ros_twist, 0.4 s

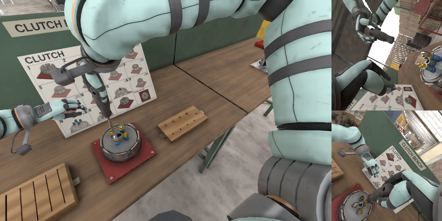R 436 -41 316, 0 0 -100, 96 26 0, 26, tips 13 19 104, 20 57 105, 5 59 105. L 539 31 195, 32 -65 -69, 10 75 -65, 5, tips 13 -27 105, 13 -52 106, 6 -37 62. Base. Head -29 41. Camera 118 -41 551, 60 -37 -71, -48 -87 5

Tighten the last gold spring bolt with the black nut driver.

right_twist: {linear: {x: 0.002, y: -0.001, z: 0.032}, angular: {x: 0.00, y: 0.00, z: 0.07}}
right_gripper: {position: 0.011}
right_thumb: {thumb_x: 0.001, thumb_y: 0.009, thumb_z: -0.005}
right_index: {index_x: 0.000, index_y: -0.003, index_z: -0.003}
right_middle: {middle_x: 0.001, middle_y: -0.003, middle_z: 0.000}
left_twist: {linear: {x: 0.000, y: 0.000, z: 0.000}, angular: {x: 0.00, y: 0.00, z: 0.00}}
left_gripper: {position: 0.005}
left_thumb: {thumb_x: 0.000, thumb_y: 0.000, thumb_z: 0.000}
left_index: {index_x: 0.000, index_y: 0.000, index_z: 0.000}
left_middle: {middle_x: 0.000, middle_y: 0.000, middle_z: 0.000}
cmd_vel: {linear: {x: 0.000, y: 0.000}, angular: {z: 0.000}}
head: {pan: 0.00, tilt: 0.00}
